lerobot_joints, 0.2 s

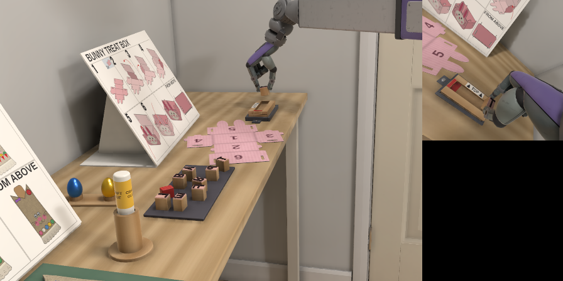R joints 29 89 326 20 -70 -49, 820 -360 76, -17 -5 -98, 95 27 -18, 3, tips 16 30 122, 16 63 122, 7 33 70, -8 29 64, -17 31 56. Torso joints 614. Base. Camera 109 986 418, 53 -79 -31, -84 -54 -6
{"j1.pos": 29.3, "j2.pos": 88.7, "j3.pos": 325.6, "j4.pos": 19.9, "j5.pos": -70.4, "j6.pos": -49.1, "grip.pos": 3, "thumb_x.pos": 16.0, "thumb_y.pos": 29.7, "thumb_z.pos": 121.8, "index_x.pos": 15.6, "index_y.pos": 63.3, "index_z.pos": 122.4, "middle_x.pos": 6.9, "middle_y.pos": 32.6, "middle_z.pos": 69.8, "ring_x.pos": -8.0, "ring_y.pos": 28.8, "ring_z.pos": 63.9, "little_x.pos": -17.3, "little_y.pos": 31.2, "little_z.pos": 56.2, "t1.pos": 613.5, "forward.pos": 0.0, "left.pos": 0.0, "turn_left.pos": 0.0}

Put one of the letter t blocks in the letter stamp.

{"j1.pos": 29.3, "j2.pos": 88.3, "j3.pos": 326.4, "j4.pos": 20.1, "j5.pos": -70.2, "j6.pos": -49.7, "grip.pos": 0, "thumb_x.pos": 17.3, "thumb_y.pos": 43.2, "thumb_z.pos": 117.6, "index_x.pos": 17.5, "index_y.pos": 50.5, "index_z.pos": 119.4, "middle_x.pos": 6.8, "middle_y.pos": 32.8, "middle_z.pos": 69.9, "ring_x.pos": -8.2, "ring_y.pos": 29.1, "ring_z.pos": 62.8, "little_x.pos": -16.6, "little_y.pos": 31.3, "little_z.pos": 56.8, "t1.pos": 613.5, "forward.pos": 0.0, "left.pos": 0.0, "turn_left.pos": 0.0}
